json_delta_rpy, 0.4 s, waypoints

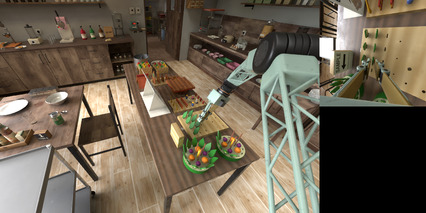R 804 420 70, -39 27 -88, 72 -50 -48, 17. Base. Camera 49 260 788, 62 45 -64, 59 -80 0

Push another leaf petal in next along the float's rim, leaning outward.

{"arm": {"position": {"x": -3.8, "y": 2.8, "z": -6.4}, "rotation": {"roll": 0.0, "pitch": -0.2, "yaw": -0.1}, "grip": 0.03}, "base": {"forward": -0.1, "left": 0.1, "turn_left": 0.0}}
